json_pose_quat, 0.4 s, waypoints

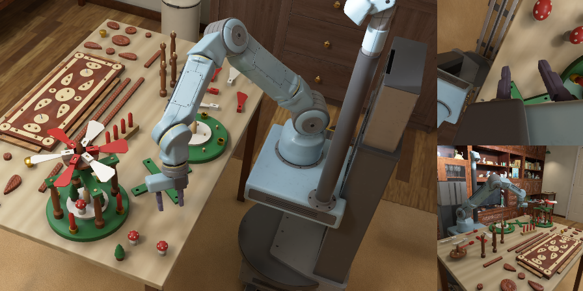R 293 499 94, -23 25 -94, 76 65 -1, 43. Base. Camera -42 1327 1163, 20 -69 -69, -93 -35 8
{"arm": {"position": [0.293, 0.499, 0.094], "rotation": [0.160, -0.413, -0.894, -0.068], "gripper": 0.043}, "base": [0.000, 0.000, 0.000]}

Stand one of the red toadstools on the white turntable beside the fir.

{"arm": {"position": [0.289, 0.572, 0.080], "rotation": [0.157, -0.426, -0.888, -0.075]}}
